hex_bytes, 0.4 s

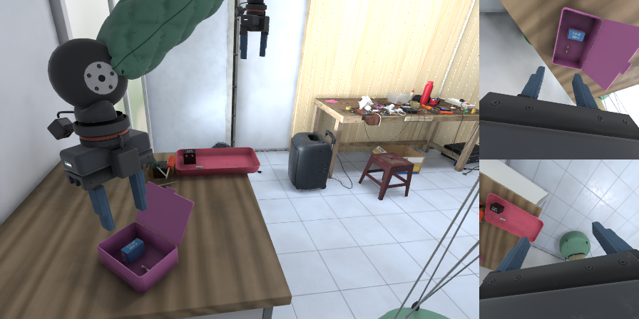R 53 98 1015, 0 100 0, 59 0 81, 110. L -172 276 344, 8 100 -5, 55 0 83, 50. Camera 434, 2 45 89, 100 -4 0

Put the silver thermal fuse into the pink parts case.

done
